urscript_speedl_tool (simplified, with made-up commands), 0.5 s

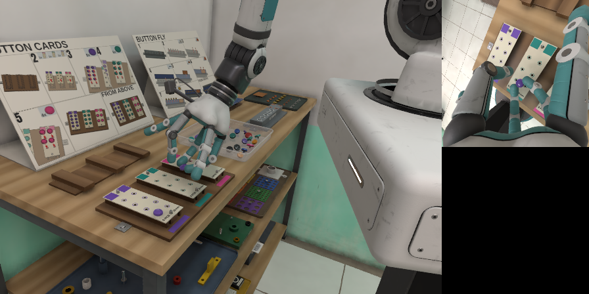R -60 310 605, -47 82 -33, 67 58 47, 27, tips 0 -20 146, 108 -35 134, 14 16 147, -15 17 146, -103 -34 137. Base. Camera 393, 3 41 91, 100 -8 0

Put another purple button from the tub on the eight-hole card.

speedl(in_tool([-0.097, -0.079, 0.088, 0.14, -0.34, -0.44]), a=5)
rq_move(217)
set_thumb([0.000, 0.000, 0.000])
set_index([0.000, 0.000, 0.000])
set_middle([0.000, 0.000, 0.000])
set_ring([0.000, 0.000, 0.000])
set_little([0.000, 0.000, 0.000])
set_base([0.000, 0.000, 0.000])
